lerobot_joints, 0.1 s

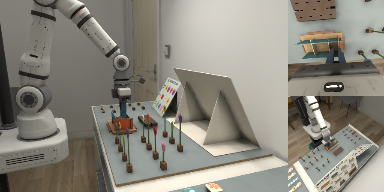R joints 15 8 132 0 40 -11, 406 -93 88, 0 0 -100, -7 -100 0, 12. Torso joints 451. Camera 161 -956 359, 36 91 -21, 93 -37 -1
{"j1.pos": 14.9, "j2.pos": 7.9, "j3.pos": 132.4, "j4.pos": -0.2, "j5.pos": 39.6, "j6.pos": -10.8, "grip.pos": 11, "t1.pos": 450.5}

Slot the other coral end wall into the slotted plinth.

{"j1.pos": 8.6, "j2.pos": 7.7, "j3.pos": 131.7, "j4.pos": -0.2, "j5.pos": 40.4, "j6.pos": -10.5, "grip.pos": 15, "t1.pos": 450.5}
